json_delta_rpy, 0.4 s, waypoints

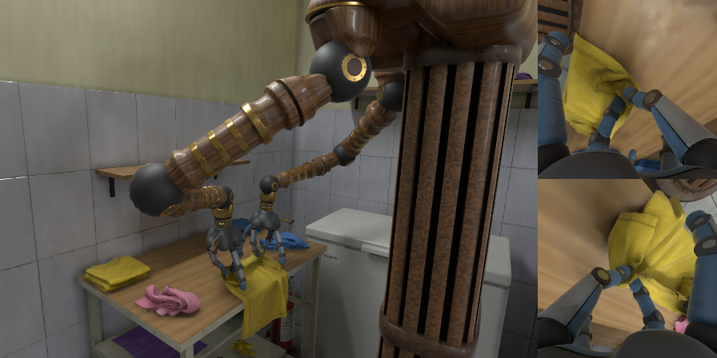R 530 -97 69, 3 14 -99, 9 99 14, 1, tips 0 -7 180, 115 0 177, -1 14 180, -115 0 177. L 530 105 69, 4 -14 -99, 35 93 -12, 1, tips 0 5 180, 115 0 177, 1 -15 180, -123 0 175. Base. Camera -196 890 592, 57 -81 -17, -82 -58 3

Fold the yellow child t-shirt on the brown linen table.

{"right": {"position": {"x": 50.0, "y": -1.3, "z": 0.0}, "rotation": {"roll": 0.1, "pitch": 2.8, "yaw": 0.2}, "grip": 0.00, "thumb": {"thumb_x": 0.0, "thumb_y": 9.9, "thumb_z": -5.5}, "middle": {"middle_x": 1.5, "middle_y": -13.8, "middle_z": -7.5}, "ring": {"ring_x": 0.1, "ring_y": 0.0, "ring_z": 0.1}}, "left": {"position": {"x": 58.1, "y": 4.5, "z": 0.0}, "rotation": {"roll": 0.2, "pitch": 2.1, "yaw": -0.2}, "thumb": {"thumb_x": 0.0, "thumb_y": -9.5, "thumb_z": -5.5}, "index": {"index_x": -0.1, "index_y": 0.0, "index_z": 0.0}, "middle": {"middle_x": -1.6, "middle_y": 13.3, "middle_z": -7.4}, "ring": {"ring_x": -5.6, "ring_y": 0.0, "ring_z": -3.6}}, "base": {"forward": 0.1, "left": -0.2, "turn_left": 0.0}}
